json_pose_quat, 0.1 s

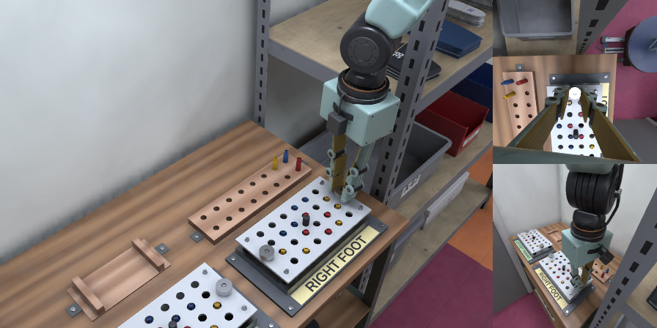R 675 358 933, 0 0 -100, -100 -4 0, 26. Base. Camera 153 949 1688, 61 -41 -68, -54 -84 1
{"arm": {"position": [0.675, 0.358, 0.933], "rotation": [0.000, 0.720, -0.694, -0.001], "gripper": 0.026}, "base": [0.000, 0.000, 0.000]}

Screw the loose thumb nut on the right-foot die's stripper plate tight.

{"arm": {"position": [0.675, 0.357, 0.933], "rotation": [0.000, 0.583, -0.813, -0.001], "gripper": 0.021}}
